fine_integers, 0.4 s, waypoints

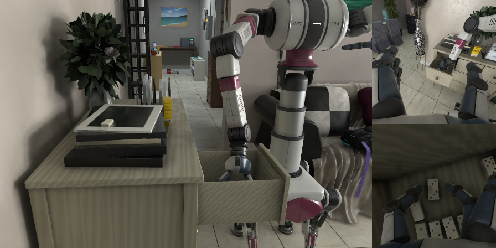R 538 -396 42, 56 -12 -82, -21 -98 0, 40, tips 0 -30 145, 23 101 131, 0 28 146, -23 101 131. L 405 68 541, 41 -90 -15, -91 -41 -2, 126, tips 0 76 145, 23 -74 147, 0 -74 147, -23 -74 147. Camera 1377 -646 601, -94 8 -32, 8 100 1
53789,-39567,4213,29184,-3142,9247,3977,0,-2978,14466,2303,10099,13067,0,2769,14640,-2303,10100,13065,40501,6845,54110,16411,-10808,14251,12610,0,7575,14485,2303,-7410,14652,0,-7410,14652,-2303,-7410,14652

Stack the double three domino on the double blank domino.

53854,-39581,1679,29176,-3130,9278,3952,0,-2962,14430,2303,10314,12853,0,2804,14647,-2303,10314,12852,40494,6831,54112,16407,-10796,14257,12610,0,7575,14485,2303,-7409,14652,0,-7410,14652,-2303,-7410,14652
